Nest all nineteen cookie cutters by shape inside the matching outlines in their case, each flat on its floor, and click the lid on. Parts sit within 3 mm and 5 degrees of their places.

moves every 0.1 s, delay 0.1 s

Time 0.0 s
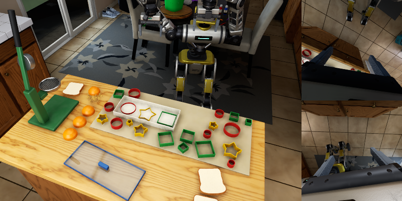C544 R491662562500600500400500509110e481632629 L567647547500600500600500490110e618621590

hold
R500498500 L500498500
R500493500e500493500 L500493500e500493500
R500487500e500486500 L500488500e500486500
R500482500e500481500 L500482500e500481500
R500477500e501479499 L500476500e499481499
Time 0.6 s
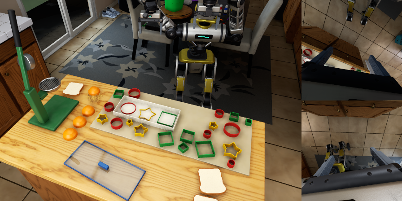C544 R491658562500600500400500509110e481629629 L568643547500600500600500490110e618618590

R500475500e501478499 L500475500e498481498
R500478500e500479500 L500478500e499481499
R500479500e500480500 L500479500e499480499
R500480500e500480500 L500480500e500480500
R500481500e500480500 L500481500e500480500
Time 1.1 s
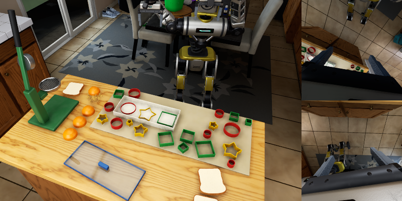C544 R491645562500600500400500509110e481617628 L568630547500600500600500490110e617608589

R500481500e500480500 L500480500e500480500
R500480500e500480500 L500480500e500480500
R500481500e500480500 L500481500e500480500
R500480500e500480500 L500481500e500480500
R500480500e499480500 L500481500e500480500
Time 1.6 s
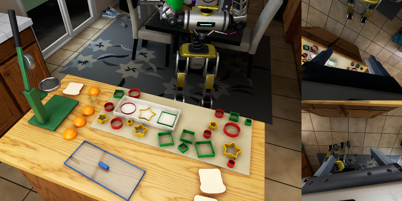C544 R491634562500600500400500509110e481606628 L568619547500600500600500490110e617597589

R500480500e500480500 L500480500e500480500
R500481500e499480500 L500480500e500480500
R500485500e498481501 L500484500e502478502
R500491500e498486502 L500491500e503482503
Re499494501
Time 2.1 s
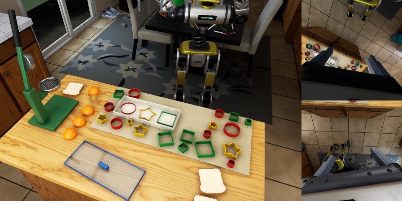C544 R491624562500600500400500509110e481596628 L568609547500600500600500490110e617585590

hold
hold
hold
hold
B502500498
B510500491
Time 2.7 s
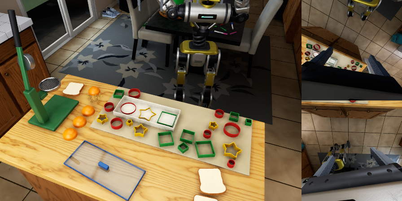C544 R491624562500600500400500509110e481594629 L568609547500600500600500490110e618583590

B522500478
B536499464
L498501497 B548498453
R498501499 B556497446
B559497443
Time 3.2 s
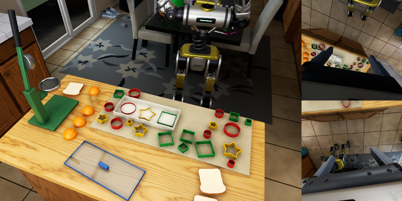C544 R481624556500600500402500522110e479594625 L555609533500600500598500478110e611583573

B559497442
B555497445
B548497452
B538498463
R501499501 B525499475
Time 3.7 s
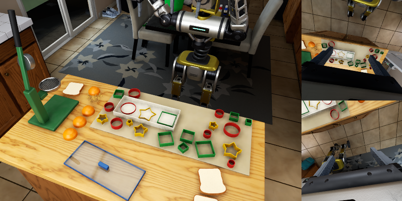C544 R463624550500600500408500540110e474594617 L531609512500600500592500460110e592583538

B511500488
L503499502 B508500495
R502499502 B519500492
L499500498 B535500484
B548499477
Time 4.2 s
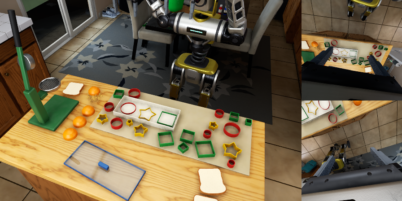C544 R457623548500600499411500545110e471594613 L522609506499600499589500454110e585583528

B554499474
B553499475
B546499478
B534499483
B519500491
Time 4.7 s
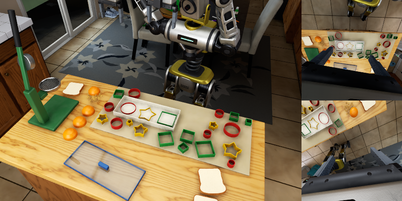C544 R440624533500600500415500553110e462594598 L502609485500600500585500447110e567583503

hold
hold
hold
hold
hold
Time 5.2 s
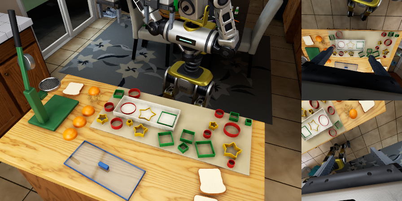C544 R439624532500600500416500554110e460594596 L500609484500600500584500446110e564583499

hold
hold
hold
hold
hold
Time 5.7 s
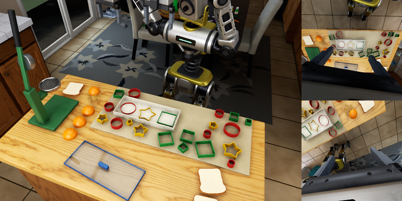C544 R439624532500600500416500554110e460594596 L500609484500600500584500446110e564583499

R500500501
R498500502499501499500
R496501504498502499500
R495502506496504498500
R494502509495505497500e499507512
R492503511495505497500e499509514
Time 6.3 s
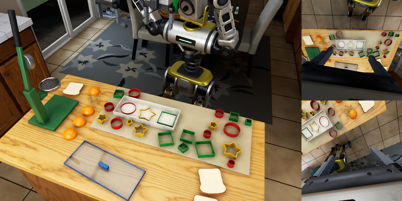C544 R437624533502600497418503557110e459596598 L500609483500600500584500446110e564583499

R491504511494506496500e497512516
R490507512492507495500e496515518
R489509512491507494500e495518519
R489510512491507493500e494522519
R489512511490508492500e493524518
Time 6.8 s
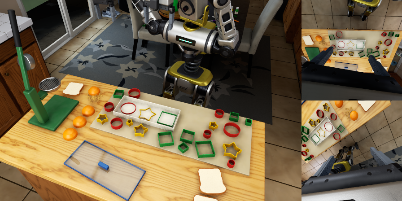C544 R432627540510598482426519564110e457603608 L500609484500600500584500446110e564583499

R489515509490507491500
R490517505490506490500
R492519501490506489500
R494521497489505488500
R496521492489503488500e486535506
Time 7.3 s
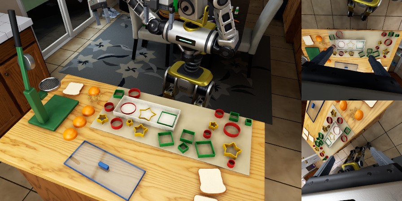C544 R427636543523589462441544567110e452619616 L500609484500600500584500446110e564583499

R499521486490501488500e484535500
R502520480491500487500e483535495
R506518474492498487500e481534489
R510516469493496488500e480533484
R514514463494494489500e478529477
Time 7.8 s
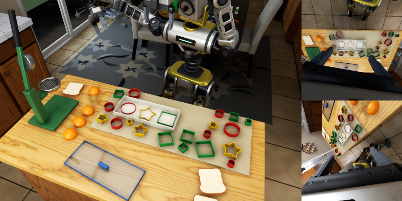C544 R427647534543572446456569557110e443639616 L500609484500600500584500446110e564583499

R518511458495492489500
R521510452497491490500e477521463
R523512447499491492500e478515456 Le500500500
R522516445501490495500e480509451
R521520443503490497500e483504446
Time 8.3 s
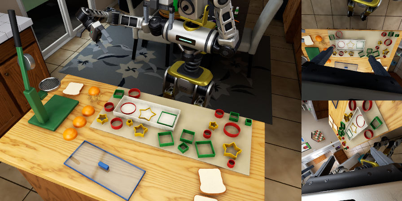C544 R436653513562559448463580547110e431652598 L500609484500600500584500446110e564583499

R520525444505491499500e488500446
R519530448506492502500e493499447
R519533451507493505500e498499448
R519535454507493506500e501495449
R520535458507493508500e505494450
